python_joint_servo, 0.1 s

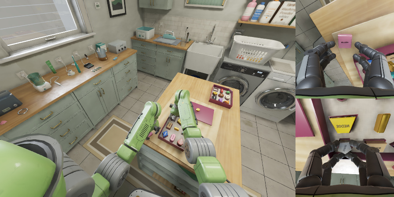R joints -15 31 28 38 146 111 -5, 638 -30 45, 11 6 -99, -95 29 -9, 22, tips 19 -19 147, 18 19 147, -18 7 147, -18 -6 147. L joints -15 -22 75 52 129 135 -74, 454 105 54, 0 0 -100, 79 -62 0, 49, tips 18 32 147, 18 -32 147, -18 -32 147, -18 32 146. Torso joints 774. Base. Head 15 45. Camera 96 39 746, 69 17 -70, 26 -97 1
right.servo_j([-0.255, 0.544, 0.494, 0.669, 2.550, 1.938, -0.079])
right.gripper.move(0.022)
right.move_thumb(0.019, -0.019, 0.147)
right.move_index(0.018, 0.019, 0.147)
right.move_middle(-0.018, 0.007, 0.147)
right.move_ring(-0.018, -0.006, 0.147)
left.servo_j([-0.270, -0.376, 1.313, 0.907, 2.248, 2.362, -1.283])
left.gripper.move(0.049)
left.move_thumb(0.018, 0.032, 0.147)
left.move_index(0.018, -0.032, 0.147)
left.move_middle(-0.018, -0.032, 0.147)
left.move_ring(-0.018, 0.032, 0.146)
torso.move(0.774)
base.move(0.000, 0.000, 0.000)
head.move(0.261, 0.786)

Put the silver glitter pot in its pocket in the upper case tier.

right.gripper.move(0.007)
right.move_thumb(0.018, -0.014, 0.145)
right.move_index(0.018, 0.012, 0.145)
right.move_middle(-0.018, 0.004, 0.145)
right.move_ring(-0.018, -0.003, 0.145)
left.servo_j([-0.269, -0.371, 1.267, 0.924, 2.279, 2.317, -1.252])
left.move_index(0.018, -0.033, 0.146)
left.move_middle(-0.018, -0.033, 0.146)
